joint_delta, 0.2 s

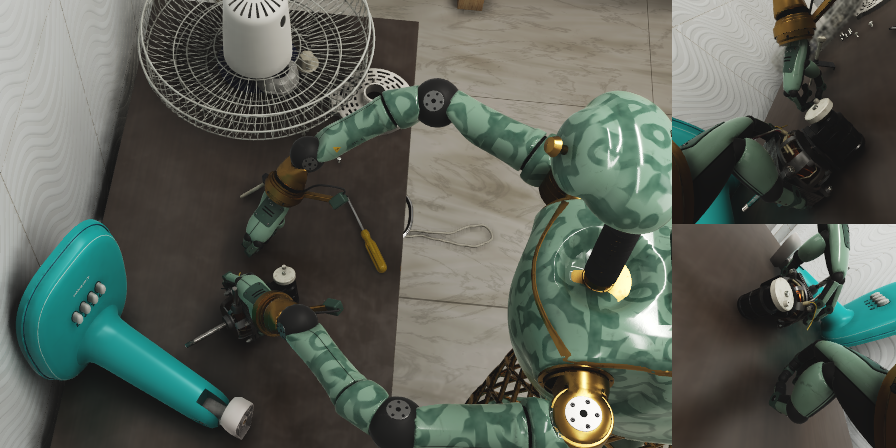R joints 98 32 51 63 138 29 127, 533 -167 10, 14 -10 -98, 57 82 0, 0, tips 15 31 90, 16 43 91, 5 36 57. L joints 91 11 75 64 84 30 -166, 530 -36 48, 15 -10 -98, -68 71 -18, 71, tips 4 1 103, 19 -84 106, 4 -81 105. Torso joints 568. Camera 373 714 1615, 2 -50 -86, -100 -9 3

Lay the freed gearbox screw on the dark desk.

R490503502499500495493501t501502499i500498499m500500500 L492499498497496490499485t511452490i498531502m500517499
